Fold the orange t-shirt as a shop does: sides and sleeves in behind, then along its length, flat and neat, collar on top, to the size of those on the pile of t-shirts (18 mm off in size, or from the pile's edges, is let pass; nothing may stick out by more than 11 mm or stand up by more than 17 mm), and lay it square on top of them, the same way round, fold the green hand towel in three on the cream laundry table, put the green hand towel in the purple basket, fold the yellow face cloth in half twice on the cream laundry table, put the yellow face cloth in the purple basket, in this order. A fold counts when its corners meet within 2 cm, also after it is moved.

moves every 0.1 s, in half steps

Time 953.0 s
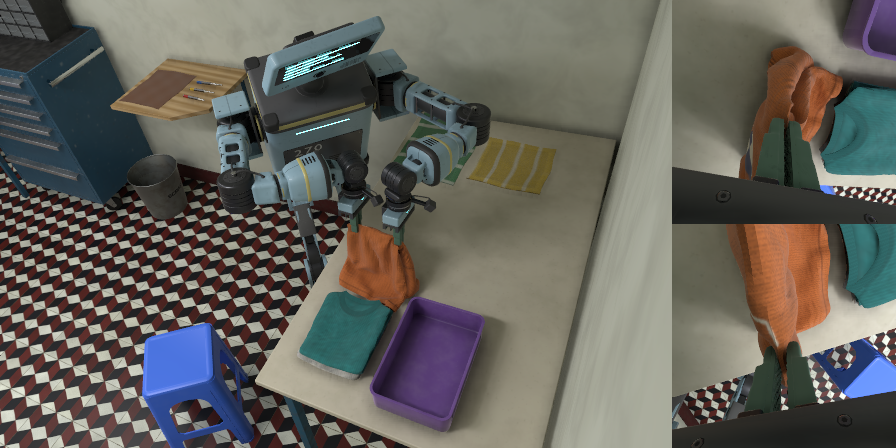C545 R475799533494599489454488412007e401738519 L505799516494599489454488412003e562746574

R526542548 L526542548498500500500
R524542545498500502500 L526542544496500501500
R523542541498500502500 L523542541496500503500
R523544541496500501500 L523544541
R523544541496500501500 L523544541498500502500e529514538
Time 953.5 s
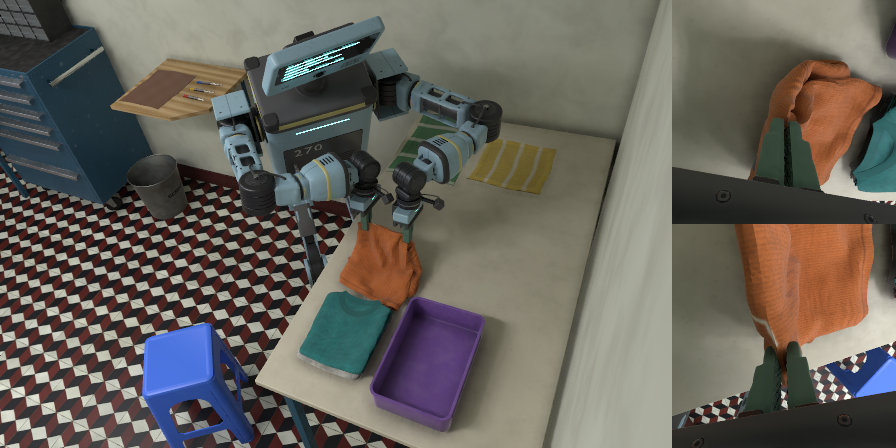C545 R481811545493599486454484413007e413744522 L511811528493599487454485413003e572752585

R521544541 L523544541
R523542539498500500500 L523542539496500501500
R521544539498500502500 L521544539
R523542541496500503500 L523542541496500503500
R523542541 L523544541
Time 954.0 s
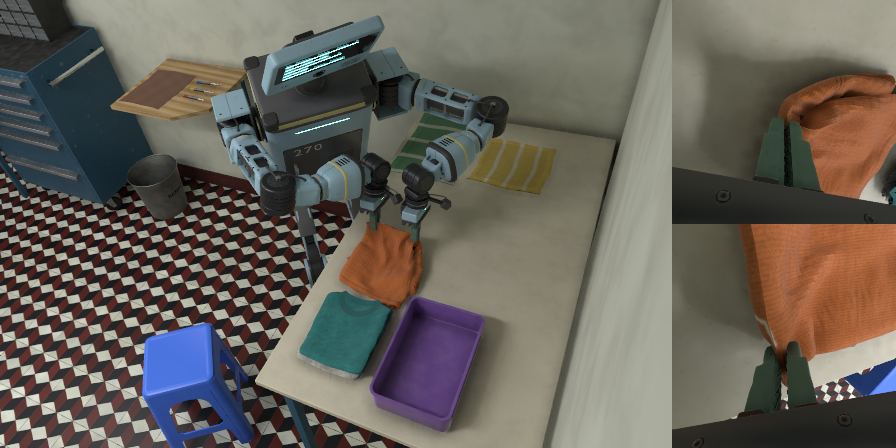C545 R487823557491598484454482413007e425751527 L517823540491598484454482413003e579757596

R523542541498500500500 L523542541
R521542541498500500500 L521540539498500500500
R520538537498500500500 L520538537496500501500
R518534534498500500500 L518536534
R514526526498500500500 L514528526498500502500
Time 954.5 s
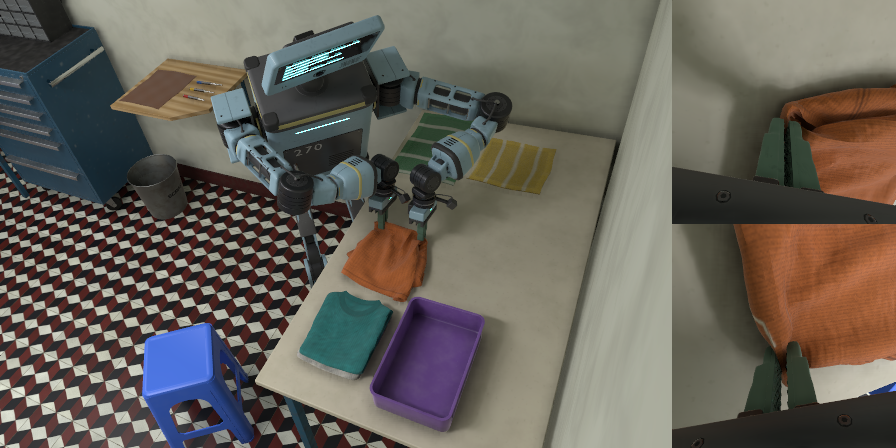C545 R492833567491598482454480413007e435758534 L522833550491598482454480414003e584762607

R509520519 L509520519
R506510509 L506508509
hold
L500500500
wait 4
R500500500500500500496 L500500500498500500510
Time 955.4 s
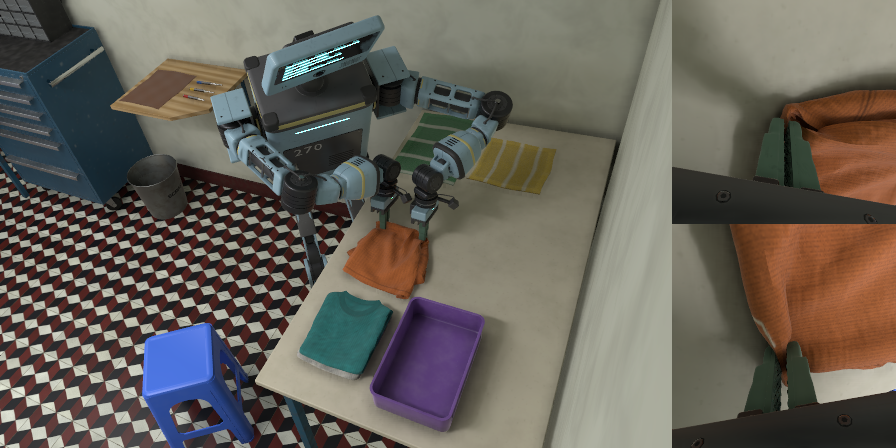C545 R493835569490598482454479413008e437760536 L523835552490598482454479414003e585763611

L500500500500500500505
R500500500500500500507 L500500500500500500504
R500500502 L500498500
hold
hold
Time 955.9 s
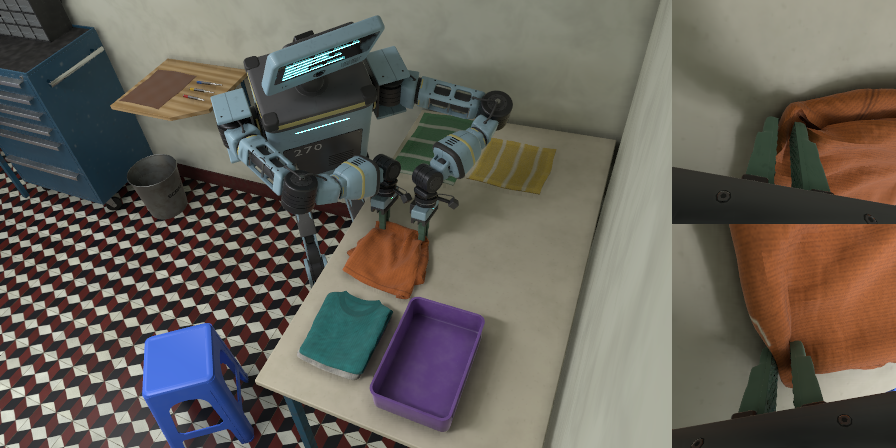C545 R493835569490598482454479413014e437760536 L523835552490598482454479414013e585763611

L502500500
R502500500
hold
hold
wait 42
R500500500500500500506 L500500500500500500506
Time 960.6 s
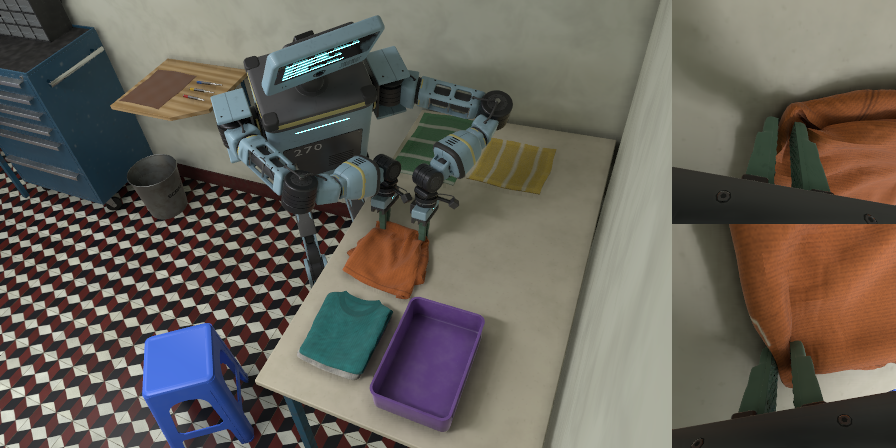C545 R493835569490598482454479413014e437760536 L523835552490598482454479414013e585763611

hold
R500500502500500500510 L500498502500500500507
hold
R500498502
hold
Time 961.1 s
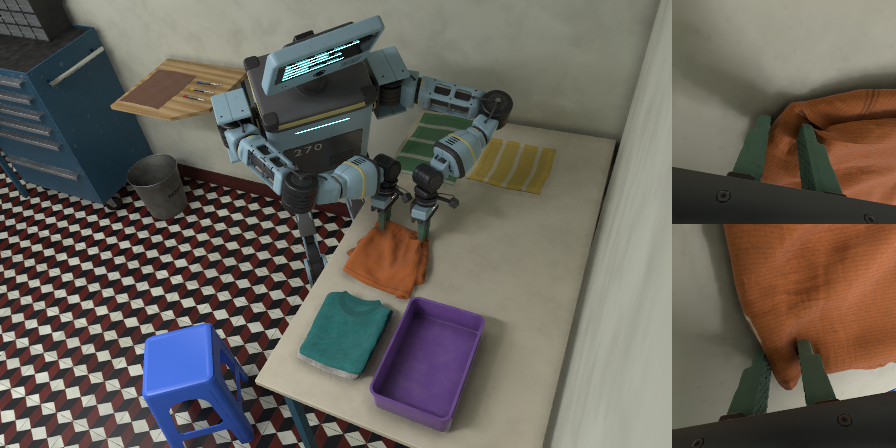C545 R494835569490598482454479413026e438760536 L523835552490598482454479414026e585762611

hold
hold
hold
R503482504 L503482504e502484500
R503464506502500500504 L503462508502500498503
R503446508504500497500 L503446508504500497500
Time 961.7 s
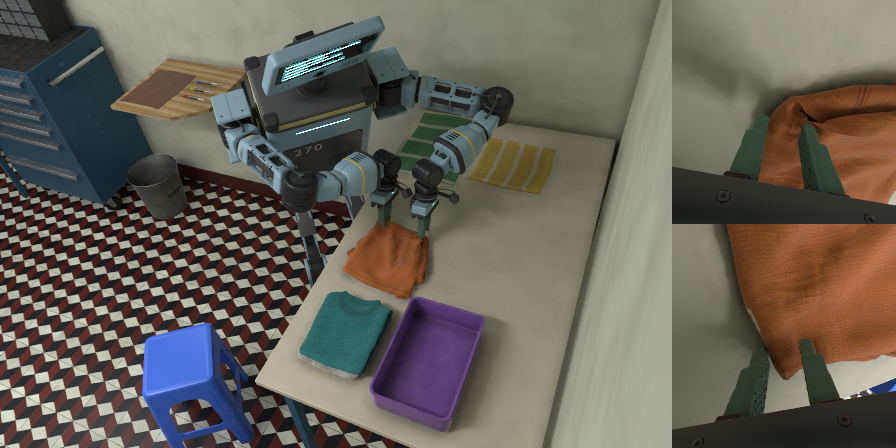C545 R494829570491598483454480413030e438758536 L524829553491598482454480414029e586760612

R500440502504500497503 L503440504506500497503
R495448493506500497500 L499448494508500497500
R487460480508500497503 L491460479508500497504
R471470458510500496500 L480470453509500494500
R457476436509500494504 L470476430509500494503
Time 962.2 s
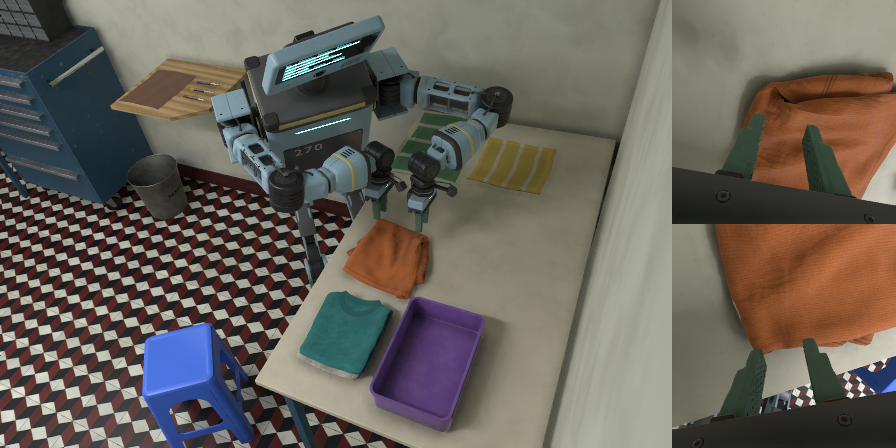C545 R490817564494599489454488412039e430752530 L522817546494599489453488412039e583755604

R447484424509500494500 L462482415509500494500e450488405
R444488420509500494500 L461488409509500494500e440488404
R447492426508500497500 L463494413510500496500e437494415
R453498435508500497503 L467498420508500497503
R458504440508500497500 L468504426506500497500
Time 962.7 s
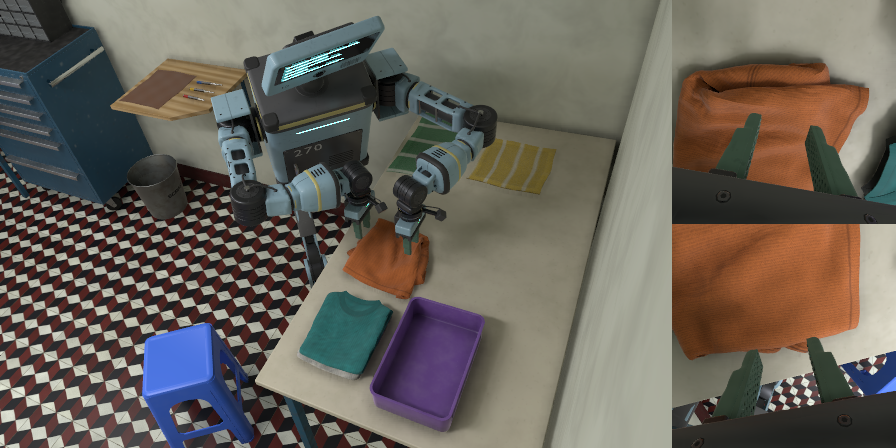C545 R476815544499600497453497412042e406751520 L512815523498600498453497412042e568753580

R460508442506500497500 L468506426504500497500
R460512444506500497500 L468512426505500495500
R461514446506500497500 L468514428505500495500
R466516451506500497500 L471518434504500497500
R471518456506500497503 L476518441504500497503
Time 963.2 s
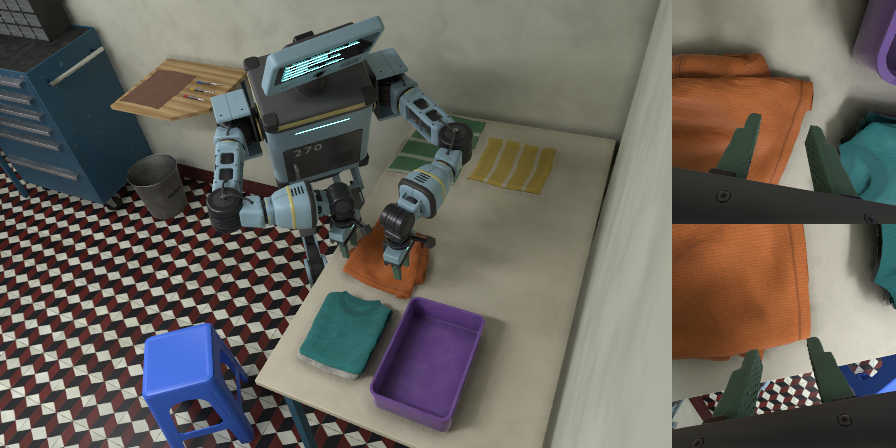C545 R466819529502600503454503411042e390753518 L504819504501600503453504412042e549755565

R476516467 L482518452
R482514477502500500500 L486514466502500498500
R492508489 L493508483
hold
hold
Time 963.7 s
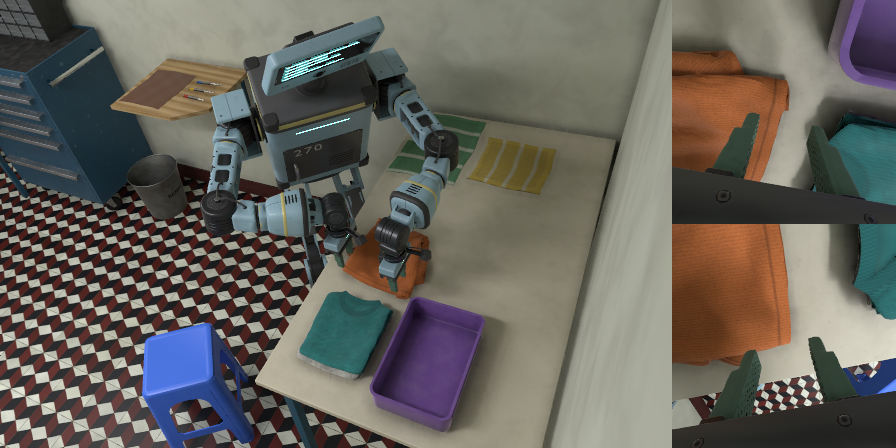C545 R463821525502600504454505412045e385755518 L501821497503600505453506412045e538757560

hold
hold
hold
R500506500 L502506500
R500514502 L506514499
R501522504502500498500 L508522501
